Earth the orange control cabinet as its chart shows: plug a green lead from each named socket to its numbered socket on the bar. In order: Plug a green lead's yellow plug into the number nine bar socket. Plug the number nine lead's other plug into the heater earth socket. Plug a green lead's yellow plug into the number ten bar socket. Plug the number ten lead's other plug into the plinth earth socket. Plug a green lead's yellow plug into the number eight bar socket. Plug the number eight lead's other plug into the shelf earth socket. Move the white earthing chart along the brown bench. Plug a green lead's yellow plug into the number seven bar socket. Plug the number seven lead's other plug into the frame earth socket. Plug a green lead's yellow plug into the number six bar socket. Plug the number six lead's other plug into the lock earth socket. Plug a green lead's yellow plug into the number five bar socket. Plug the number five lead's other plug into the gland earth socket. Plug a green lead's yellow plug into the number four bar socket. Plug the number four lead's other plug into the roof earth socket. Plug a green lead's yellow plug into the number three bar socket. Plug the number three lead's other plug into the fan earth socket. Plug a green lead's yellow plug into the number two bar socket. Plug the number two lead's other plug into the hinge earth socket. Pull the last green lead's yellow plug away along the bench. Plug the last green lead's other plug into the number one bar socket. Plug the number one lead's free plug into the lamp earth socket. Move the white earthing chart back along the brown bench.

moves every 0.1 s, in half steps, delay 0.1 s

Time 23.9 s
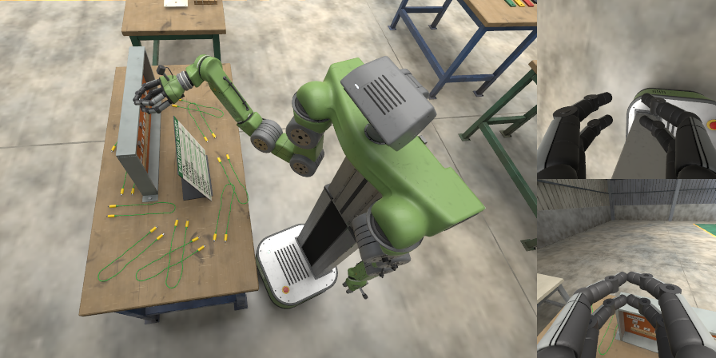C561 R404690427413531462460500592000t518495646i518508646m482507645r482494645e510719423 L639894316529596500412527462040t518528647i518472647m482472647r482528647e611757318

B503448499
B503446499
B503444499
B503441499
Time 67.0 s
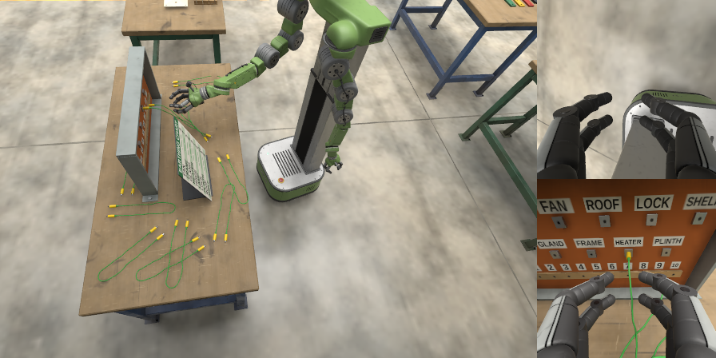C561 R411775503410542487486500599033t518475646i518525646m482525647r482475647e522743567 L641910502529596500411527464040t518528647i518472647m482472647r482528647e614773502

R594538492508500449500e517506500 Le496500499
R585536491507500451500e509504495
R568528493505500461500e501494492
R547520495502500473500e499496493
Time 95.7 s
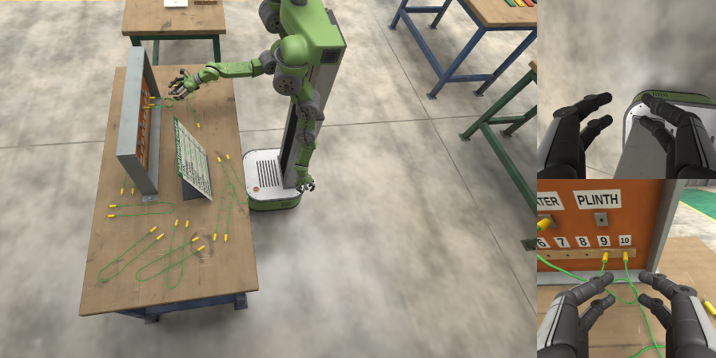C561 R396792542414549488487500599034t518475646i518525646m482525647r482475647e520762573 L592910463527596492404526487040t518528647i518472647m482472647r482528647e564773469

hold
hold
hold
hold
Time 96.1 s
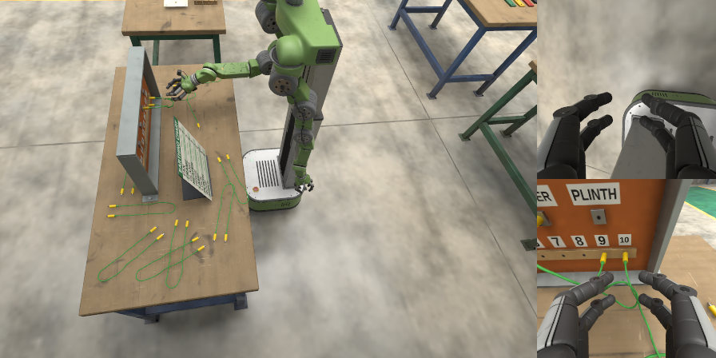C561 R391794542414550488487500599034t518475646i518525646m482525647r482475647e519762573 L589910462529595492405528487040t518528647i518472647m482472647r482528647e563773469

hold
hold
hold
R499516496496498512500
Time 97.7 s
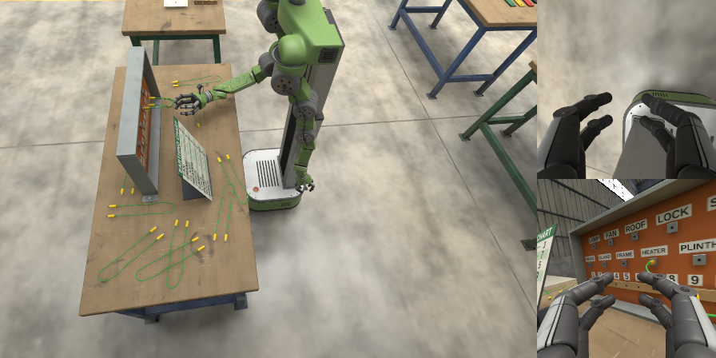C561 R412783504433478429426506567034t518475646i518525646m482525647r482475647e519766572 L590910462528596492405527487040t518528647i518472647m482472647r482528647e564773469

R566472428497438524500
R561480437503438521500
R557490449510438517500
R547504464518440516500e430490481
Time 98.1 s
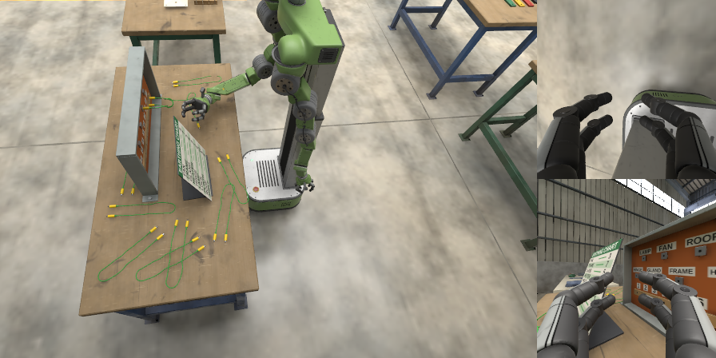C561 R427778489473470409405493530034t518475646i518525646m482525647r482475647e509767569 L590910462528596492405527487040t518528647i518472647m482472647r482528647e564773469

R535516480526442516500e424484480
R516530502535446513500e419480485
R499546526543452508500e415478489
R481558556548462504500e417474499
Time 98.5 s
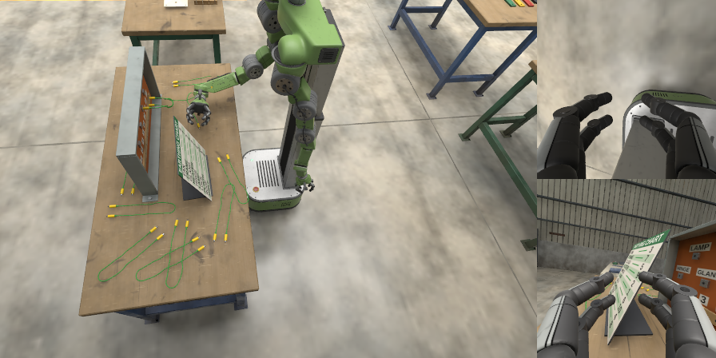C561 R434783486514488402402482489034t518475646i518525646m482525647r482475647e493763566 L590910462528596492405527487040t518528647i518472647m482472647r482528647e564773469

R468566578550472500500e420468508 Le496500501
R464562590547480496500e432472513
R466554590541488493500e445478519
R474544577531494492500e461484517
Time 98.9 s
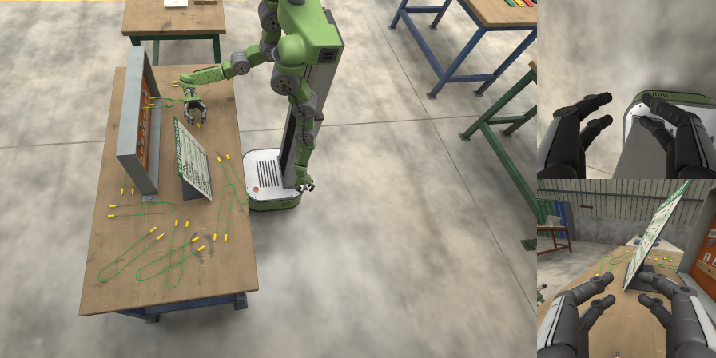C561 R429798502532519407406492466034t518475646i518525646m482525647r482475647e479758569 L590910462529596492405527487040t518528647i518472647m482472647r482528647e564773469

R484530558523498493500e474488515
R491516535515500496500e487492508
Re496496503
hold
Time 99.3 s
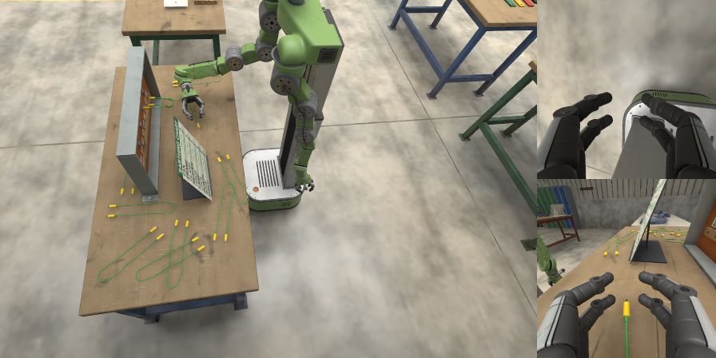C561 R426804513534530411407501464034t518475646i518525646m482525647r482475647e476757571 L590910462528596492405527487040t518528647i518472647m482472647r482528647e564773469

hold
hold
hold
R502498500
hold
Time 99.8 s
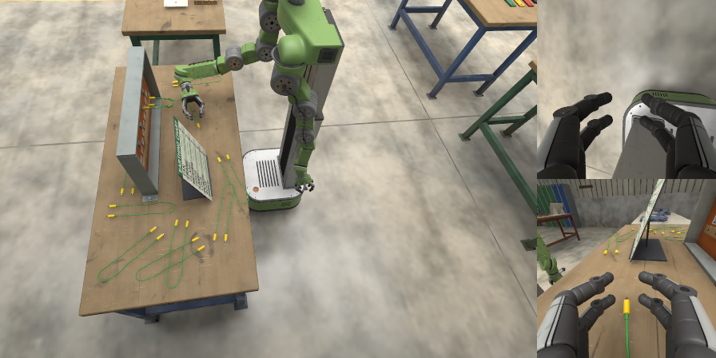C561 R426804513534531411407501464034t518475646i518525646m482525647r482475647e476756571 L590910462528596492405527487040t518528647i518472647m482472647r482528647e564773469

hold
R502512500i500499500m500498500r500502500
R502524502500500502500t500504500i500495500m500494500r500505500
R502534502r500505500
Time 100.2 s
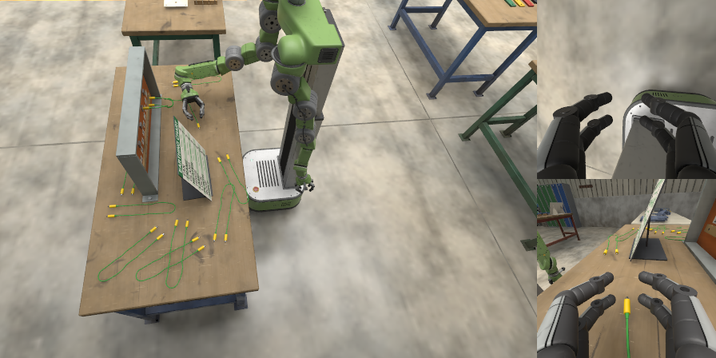C561 R426807513534531411407500464029t518477646i518522646m482522647r482478647e475757571 L590910462528596492405527487040t518528647i518472647m482472647r482528647e564773469

R502538502t500504500i500496500r500504500
R502538502t500503499i500496499m500495498r500505498
R502532502t500510497i500485495m500484494r500515494
R502522500t500501500i500498499m500497499r500503499
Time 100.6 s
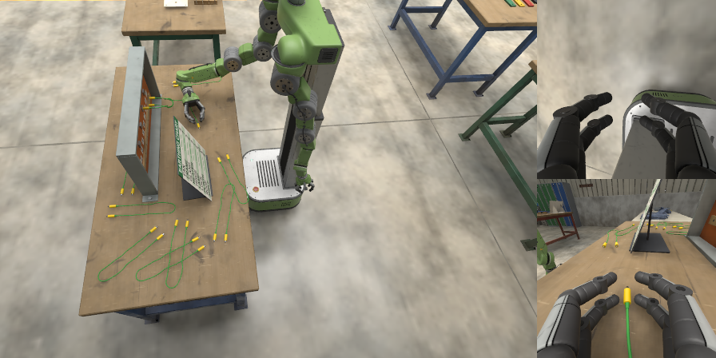C561 R426814513534531411407500464017t518483645i518516645m482514645r482485645e473759571 L590910462528596492405527487040t518528647i518472647m482472647r482528647e564773469

R500514500t500505499i500492498m500493498r500508498
Rt500496502i500507503m500509503r500492503
R500502500
R502500500
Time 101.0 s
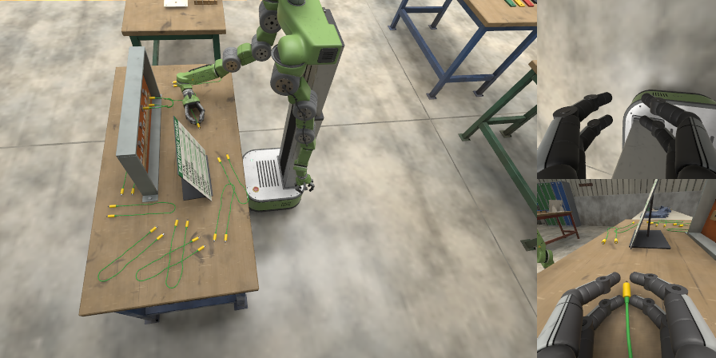C561 R426816513534531411407500464018t518482646i518516646m482516646r482484646e472759571 L590910462528596492405527487040t518528647i518472647m482472647r482528647e564773469

hold
Rm500492501r500504501
Rm500483493
Rm500483493r500517493
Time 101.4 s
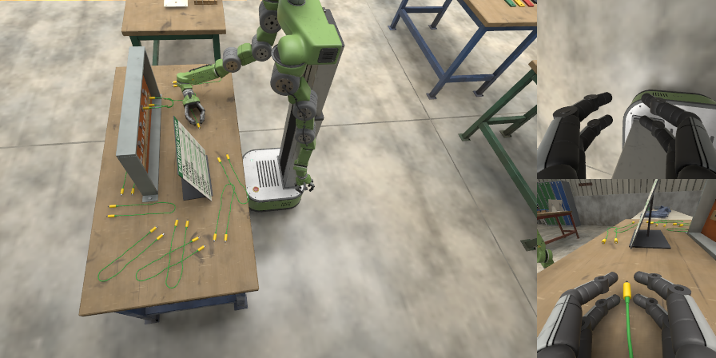C561 R426816513534531411407500464021t518481647i518518647m482511646r482484647e472759571 L590910462528596492405527487040t518528647i518472647m482472647r482528647e564773469

Rm500484492r500517493
Rm500485491
hold
hold
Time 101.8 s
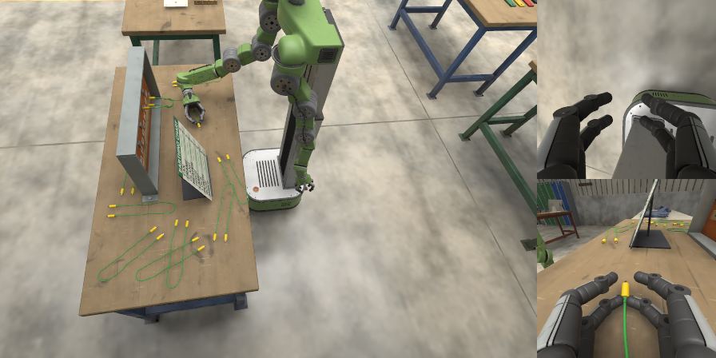C561 R426816513534531411407500464021t518481647i518519647m482506643r482488645e472759571 L590910462528596492405527487040t518528647i518472647m482472647r482528647e564773469

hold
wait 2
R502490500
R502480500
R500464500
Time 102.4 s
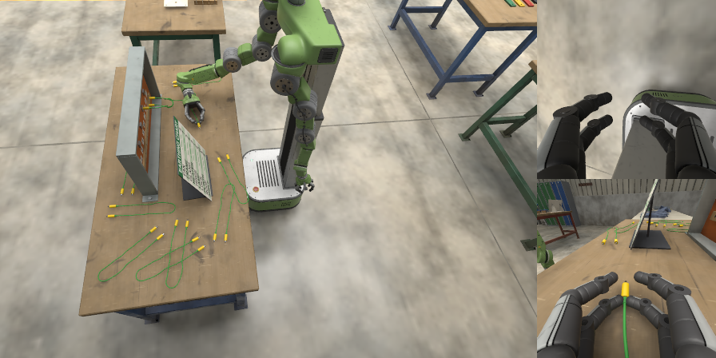C561 R426814513534531411407500464021t518481647i518519647m482506643r482488645e473759571 L590910462528596492405527487040t518528647i518472647m482472647r482528647e564773469

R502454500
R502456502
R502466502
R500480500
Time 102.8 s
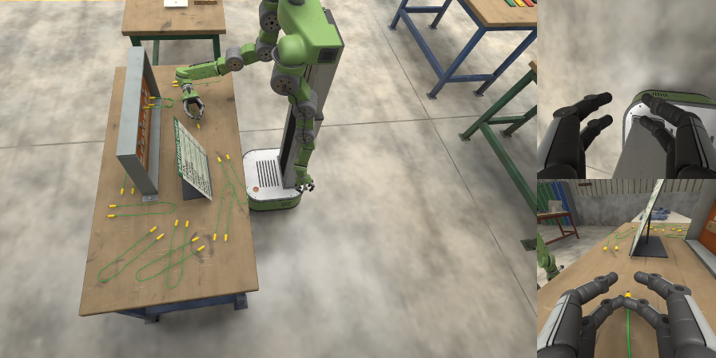C561 R426805513534531411407500464021t518481647i518519647m482501639r482491644e476757571 L590910462528596492405527487040t518528647i518472647m482472647r482528647e564773469

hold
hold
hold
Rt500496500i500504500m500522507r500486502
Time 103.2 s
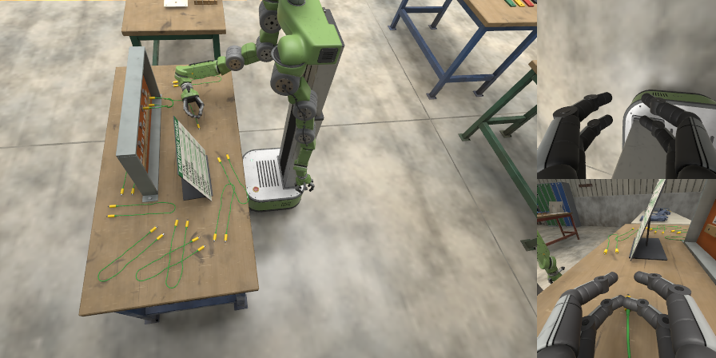C561 R426805513534531411407500464021t518481647i518519647m482501639r482491644e476757571 L590910462528596492405527487040t518528647i518472647m482472647r482528647e564773469

Rt500494500i500506500m500525507r500484502
Rm500522506
hold
Ri500502500
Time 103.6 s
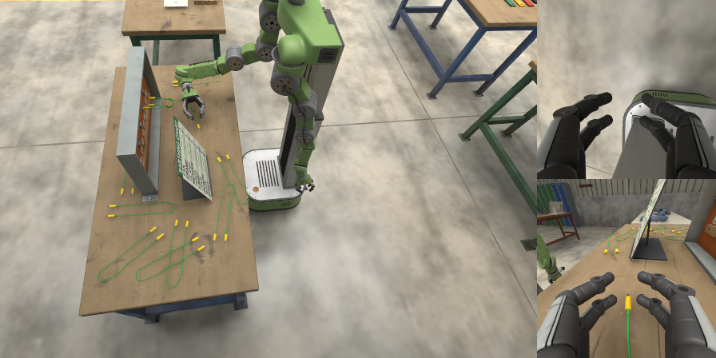C561 R426805513534531411407500464033t518475647i518524647m482525646r482475646e476757571 L590910462528596492405527487040t518528647i518472647m482472647r482528647e564773469

hold
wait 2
R502510498t500505500i500495500m500496500r500505500
R502524496500502500500
R502532496500504500500t500505500i500495500m500496500r500505500
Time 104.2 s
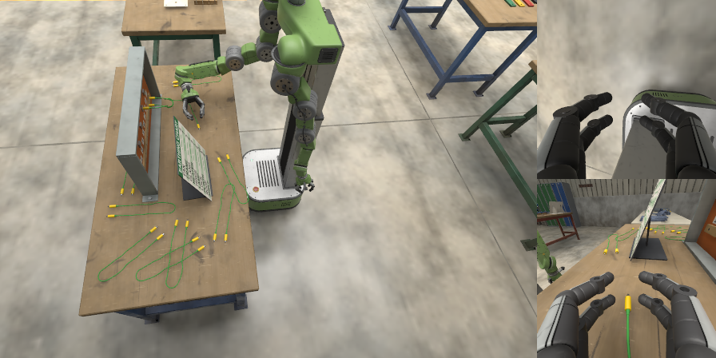C561 R426806513534531411407500464029t518478647i518523647m482523646r482477646e476758571 L590910462528596492405527487040t518528647i518472647m482472647r482528647e564773469

R500534498t500503499i500495499m500496499r500504499
R500534498t500510497i500486495m500486496r500514496
R500530498500502500500t500502500i500497500m500498500r500502500
R500522500t500497501i500503501r500497501
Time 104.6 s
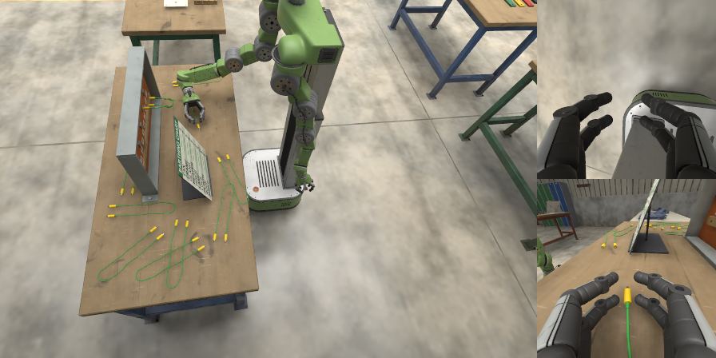C561 R426814512532530410406500466010t518486645i518512644m482514644r482487645e474760570 L590910462528596492405527487040t518528647i518472647m482472647r482528647e564773469

R500512500
Ri500504501m500503501
R502502500
hold
